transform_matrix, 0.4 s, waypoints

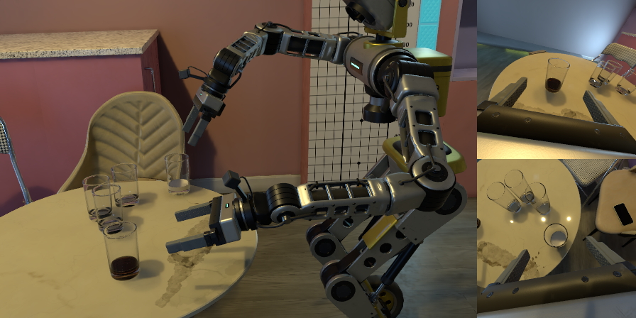R 572 100 890, 51 10 -86, 18 -98 -1, 110. L 584 496 825, 96 -7 -25, -7 -100 0, 110. Camera 499 1330 1287, -4 -93 -36, -100 5 -3
right matrix: 0.842 0.179 0.508 0.572 0.150 -0.984 0.098 0.100 0.517 -0.006 -0.856 0.890; gripper: 0.110
left matrix: 0.254 -0.070 0.965 0.584 -0.018 -0.998 -0.068 0.496 0.967 0.000 -0.255 0.825; gripper: 0.110

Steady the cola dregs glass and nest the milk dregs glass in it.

right matrix: 0.832 0.187 0.522 0.589 0.157 -0.982 0.102 0.103 0.532 -0.002 -0.847 0.857; gripper: 0.089
left matrix: 0.254 -0.069 0.965 0.583 -0.017 -0.998 -0.067 0.497 0.967 0.001 -0.254 0.825
